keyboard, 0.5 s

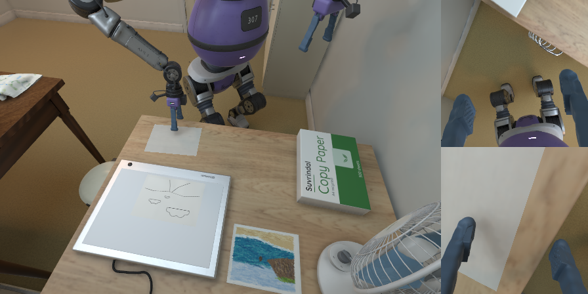R -178 656 634, -3 95 -30, 7 30 95, 88. L 303 320 660, 0 100 0, -82 0 -58, 100. Camera 1298, 1 80 61, 100 -1 0

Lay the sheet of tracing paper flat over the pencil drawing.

R> d6 f32 w31 k8 e1
